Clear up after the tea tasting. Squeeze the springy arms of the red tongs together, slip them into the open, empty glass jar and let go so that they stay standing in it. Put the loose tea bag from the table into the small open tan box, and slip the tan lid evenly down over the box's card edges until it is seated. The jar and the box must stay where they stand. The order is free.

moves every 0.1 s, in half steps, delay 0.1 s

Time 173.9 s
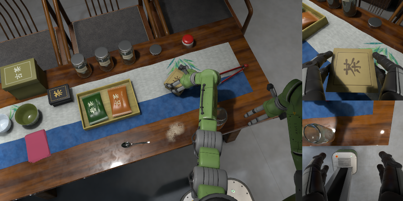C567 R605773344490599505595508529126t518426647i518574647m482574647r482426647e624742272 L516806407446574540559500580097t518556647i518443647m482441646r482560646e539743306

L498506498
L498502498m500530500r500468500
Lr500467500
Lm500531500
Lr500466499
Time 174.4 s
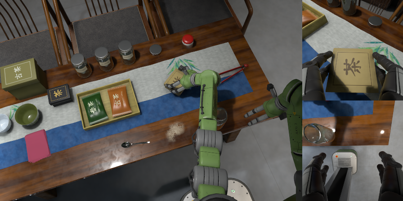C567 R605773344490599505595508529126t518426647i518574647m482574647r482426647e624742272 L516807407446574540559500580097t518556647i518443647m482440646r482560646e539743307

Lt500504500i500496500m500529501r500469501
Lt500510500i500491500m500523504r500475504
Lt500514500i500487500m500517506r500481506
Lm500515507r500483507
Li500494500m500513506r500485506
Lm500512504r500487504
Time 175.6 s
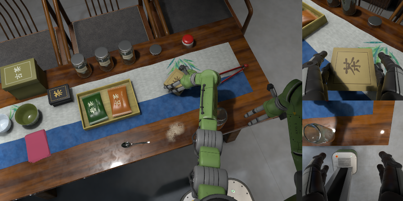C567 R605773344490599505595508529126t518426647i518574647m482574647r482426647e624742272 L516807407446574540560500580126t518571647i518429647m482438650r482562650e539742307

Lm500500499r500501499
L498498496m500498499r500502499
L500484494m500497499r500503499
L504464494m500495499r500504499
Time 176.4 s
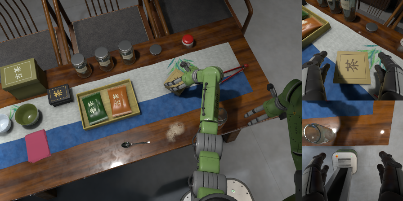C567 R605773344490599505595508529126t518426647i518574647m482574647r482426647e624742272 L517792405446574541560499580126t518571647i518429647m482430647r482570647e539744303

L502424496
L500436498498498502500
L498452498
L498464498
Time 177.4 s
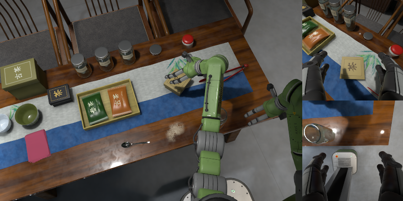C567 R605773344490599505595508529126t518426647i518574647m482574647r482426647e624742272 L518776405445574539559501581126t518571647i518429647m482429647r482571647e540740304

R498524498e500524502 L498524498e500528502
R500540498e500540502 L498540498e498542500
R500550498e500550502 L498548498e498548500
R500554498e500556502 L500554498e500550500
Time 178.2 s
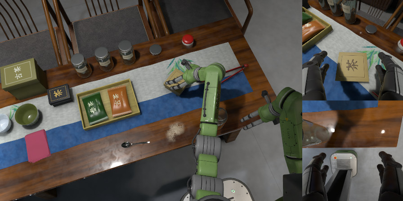C567 R605791344490599505595508529126t518426647i518574647m482574647r482426647e624760272 L518794405445574539559501581126t518571647i518429647m482429647r482571647e540758305

hold
hold
L500498496
hold
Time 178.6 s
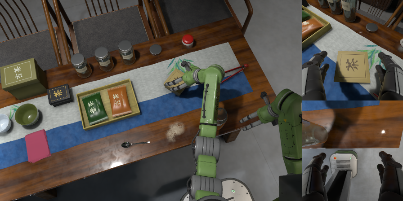C567 R605792345490599505595508529126t518426647i518574647m482574647r482426647e624761272 L517795405445574540559501581126t518571647i518429647m482429647r482571647e540760305

hold
R498500506500504500500t500506500i500494500m500494500r500506500 L488494493500498500500
R495502518502512500500t500512500i500489500m500489500r500511500 L471486485500494500500
R491502534504520500500i500489500m500489500r500511500 L447476474500490500500
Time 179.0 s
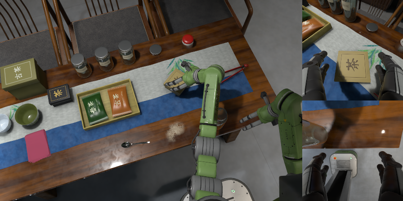C567 R605793346490599505596508527125t518429647i518570647m482570647r482430647e624762274 L516795404445574539558501581126t518571647i518429647m482429647r482571647e539760304

R488504548504528498500t500509499i500489499m500489499r500511499 L429468465500486500500
R485506557504532498500t500506500i500489500m500489500r500511500e490512554 L418464460500484500500
R485506561504534498500t500505500i500489500m500489500r500511500e488508556 L414462458500482500500
R485506561504536498500t500506500i500488500m500488500r500512500e488504554 L412460456500482500500
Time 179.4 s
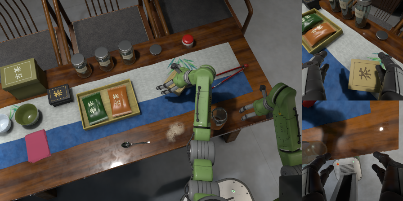C567 R602794355492599509599507510101t518441646i518558647m482558647r482442647e622764281 L503789398442574534551500586126t518571647i518429647m482429647r482571647e534762301

R485506563506538498500t500507500i500489500m500489500r500511500e486504555 L410458454500480500500
R485504563506538498500t500508500i500489500m500489500r500511500 L410458454498480500500
R487504563506536498500t500508500i500495500m500495500r500505500 L408460454498480500500
R487506563504536496500t500508500i500495500m500495500r500505500 L408462456500480502500
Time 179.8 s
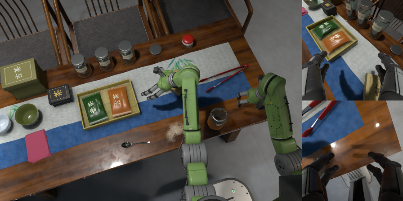C567 R599796371498599513598505480077t518450647i518543647m482543647r482457647e618765296 L482780387438574526538500592126t518571647i518429647m482429647r482571647e525761299

R485506563504536496500t500509500i500496500m500496500r500504500 L406464454500480502500
R485506563506536498500t500499500i500499500m500499500r500501500 L408470454498482500500
R487506563506538498500t500508500i500484498m500484498r500516498 L408474454498480500500
R485506563504538496500t500503500i500498500m500498500r500502500 L406480454500480500500
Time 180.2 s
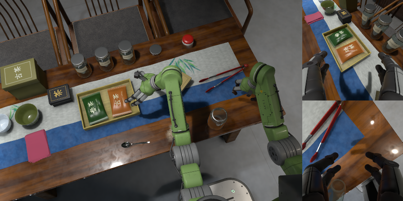C567 R596798385504599514589503454068t518456647i518540647m482540647r482460647e613764309 L462773377435574516525500597126t518571647i518429647m482429647r482571647e517759298

R485506563504536496500t500505500 L406484454500480502500
R487506565504536496500 L404490452500480502500
R487506563504536496500t500501500 L406494452500480500500
R487504563502536496500 L406496452500480500500
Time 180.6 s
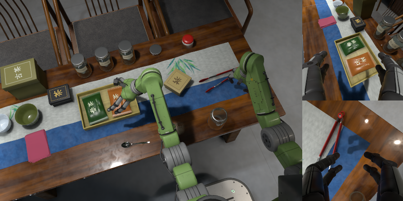C567 R593799399511598514573501432060t518461647i518537647m482537647r482463647e608760322 L442770366433574507510500599126t518571647i518429647m482429647r482571647e508757296

R487506563502536498500 L404496452500480502500
R487506559504534498500 L406498452500482502500
R488504554504530496500 L406498452500482500500
R492502540502524498500 L414498456500482500500
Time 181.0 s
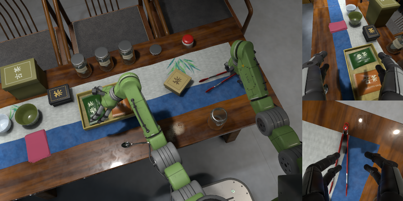C567 R590801411516598511556500417060t518462647i518537647m482537647r482463647e604754332 L424770357433574498498500600126t518571647i518429647m482429647r482571647e500755296

R495502526502518500500 L424496461500484502500
R499502514502510500500 L441498467500488502500
R500498506 L457496476502490500500
L475496485
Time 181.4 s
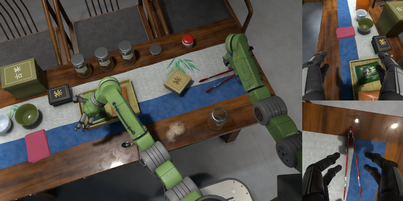C567 R588801418519598508544499410060t518462647i518537647m482537647r482463647e601747339 L406771348434574490485501599126t518571647i518429647m482429647r482571647e490750295

R502498498
hold
L504496500500500502500
hold
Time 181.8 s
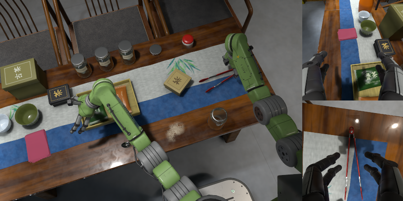C567 R588801418519598509544500410060t518462647i518537647m482537647r482463647e601747339 L404770347434574489484500599126t518571647i518429647m482429647r482571647e489750295

L502498498
hold
hold
R504498498 L504498496
hold
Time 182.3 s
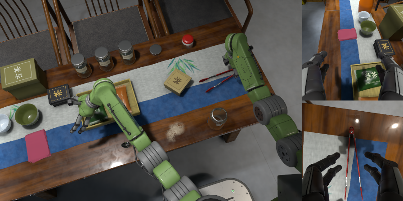C567 R588801418519598509544500410060t518462647i518537647m482537647r482463647e601747339 L404770346434574489484500599126t518571647i518429647m482429647r482571647e489750295

hold
hold
R502516496
R502534496
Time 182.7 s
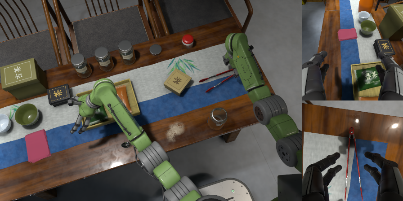C567 R588802418519598509544500410060t518462647i518537647m482537647r482463647e601747339 L404770346434574489484500599126t518571647i518429647m482429647r482571647e490750295

R502546498
R500548500
R500542498
R502530496
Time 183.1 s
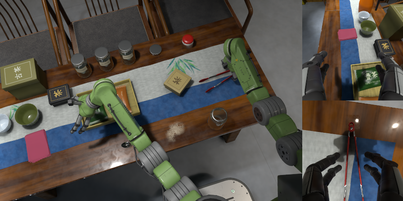C567 R588813418519598509544499410060t518462647i518537647m482537647r482463647e601750339 L404770346434574489484500599126t518571647i518429647m482429647r482571647e490750295

R502514496 L502496498
R502504496
hold
hold
Rt500505500i500495500m500495500r500505500
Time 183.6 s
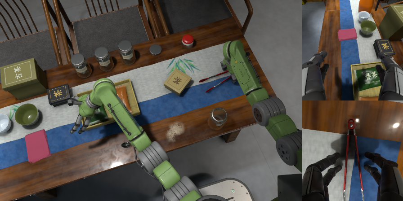C567 R588815418519598509544500410060t518462647i518537647m482537647r482463647e601751339 L404770346434574489484500599126t518571647i518429647m482429647r482571647e490750295

hold
Rt500505500i500495500m500495500r500505500
Rt500505500i500495500m500495500r500505500
Rt500505500i500495500m500495500r500505500
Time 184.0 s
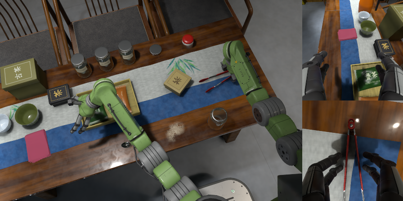C567 R588815418519598509544500410049t518467647i518532647m482532647r482468647e601751339 L404770346434574489484500599126t518571647i518429647m482429647r482571647e490750295

Rt500505500i500495500m500495500r500505500
Rt500506500i500495500m500495500r500505500
Rt500506500i500494500m500494500r500506500
Rt500506500i500494500m500494500r500506500
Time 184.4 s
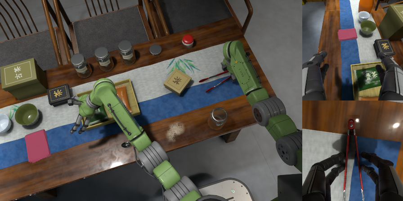C567 R588815418519598509544500410038t518473647i518527647m482527647r482472647e601751339 L404770346434574489484500599126t518571647i518429647m482429647r482571647e490750295

Rt500506500i500494500m500499500r500501500
Rt500506500i500494500
Rt500500499i500494499
Rt500507498i500491497m500488497r500511497
Rt500518493i500476490m500473490r500527490
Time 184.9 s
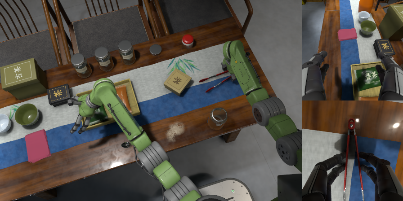C567 R588815418519598509544500410029t518477647i518522647m482527647r482473647e601751339 L404770346434574489484500599126t518571647i518429647m482429647r482571647e490750295

Rt500528487i500464481m500461481r500540481
Rt500526486i500465480m500466482r500535481
Rt500520489i500472484m500478489r500524487
Rt500513494i500480490m500486494r500516493
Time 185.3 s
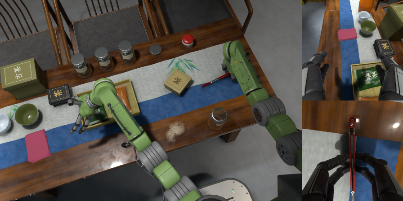C567 R588815418519598509544500410007t518488643i518511643m482511642r482488642e601751339 L404770347434574489484500599126t518571647i518429647m482429647r482571647e490750295

Rt500511495i500482492m500489496r500513495
hold
hold
R502476496
R502450496
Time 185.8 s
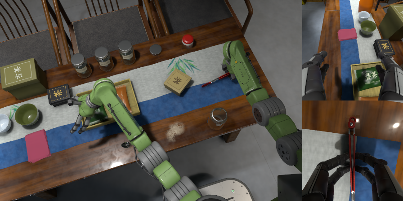C567 R588814418519598509544500410008t518488644i518512643m482511643r482488643e601751339 L404770346434574489484500599126t518571647i518429647m482429647r482571647e490750295

R498426490502498496500t500513494i500480490m500486494r500515493
R495410482504494492500t500516492i500477488m500482491r500519491
R489400471507492484500t500518490i500473485m500479489r500522488
R486398461509490478500t500519490i500472484m500477488r500524487
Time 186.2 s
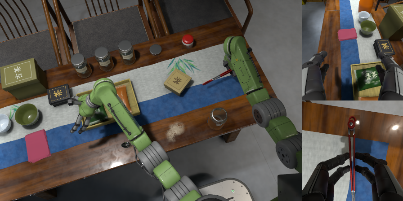C567 R587798416522597513546501411008t518488644i518511643m482511643r482488643e600749335 L404770347434574489484500599126t518571647i518429647m482429647r482571647e490750295

R480400453511488474500
R478404449513486473500m500478488
R478406445515484471500
R480406445515486471500
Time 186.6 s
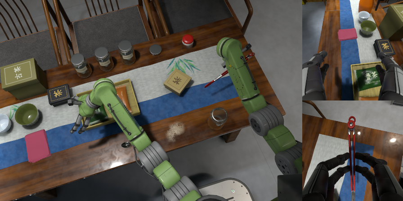C567 R584777407537589526555501416007t518488644i518511643m482511643r482488643e594747324 L404770346434574489484500599126t518571647i518429647m482429647r482571647e489750295

R480406445515486473500
R478410445517486473500
R478416443519484471500
R480422443521484471500
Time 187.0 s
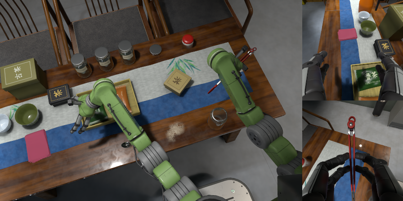C567 R580760397548578540563501422007t518488644i518511643m482511643r482488643e591744315 L404770346434574489484500599126t518571647i518429647m482429647r482571647e489750295

R480432443521486473500
R480440443521486473500
R480450445523484473500
R480458445525484475500
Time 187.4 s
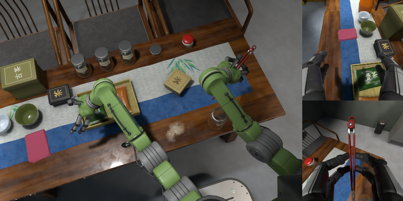C567 R576745386555560558572501431007t518488644i518511643m482511643r482488643e590746303 L404770346434574489484500599126t518571647i518429647m482429647r482571647e489750295

R482466443525484477500
R482474443525486477500t500520489m500479489r500523488
R482484443527486477500
R480492445529484479500
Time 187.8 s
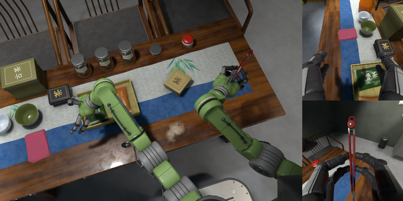C567 R571736373555535576581500441007t518488644i518511643m482511643r482488643e594755289 L404770346434574489484500599126t518571647i518429647m482429647r482571647e489750295

R482498445529484479500
R484502445529486479500
R482504445529486481500
R482506447529484483500
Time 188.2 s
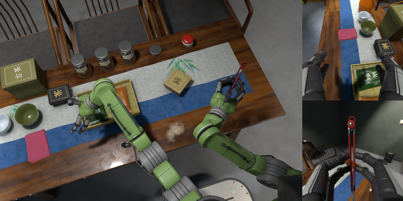C567 R567736362548510587587500451007t518488644i518511643m482511643r482489643e602763279 L404770346434574489484500599126t518571647i518429647m482429647r482571647e489750295

R486506453527486485500
R490504460525490489500
R491504470518492491500
R495502480512494493500
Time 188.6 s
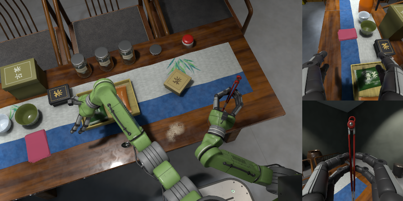C567 R563736352539489591592500460007t518488644i518511643m482511643r482489643e610768275 L404770346434574489484500599126t518571647i518429647m482429647r482571647e489750295

R499500488508496496500
hold
R502498496
hold
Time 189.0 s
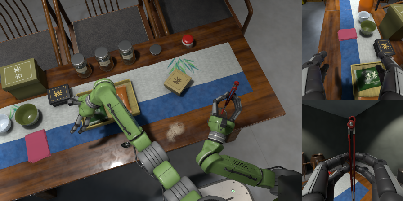C567 R562736350537483592593499463007t518488644i518511643m482511643r482489643e611769274 L404770346434574489484500599126t518571647i518429647m482429647r482571647e489750295

hold
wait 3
R504500500
hold
Ri500472483m500479490
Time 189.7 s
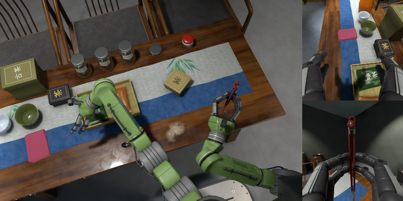C567 R563736350537483591593499463007t518488644i518511643m482511643r482489643e611769274 L404770346434574489484500599126t518571647i518429647m482429647r482571647e489750295

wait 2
R504512500504500500500
R504526504506500500500
R504536504
R502540500502502500500
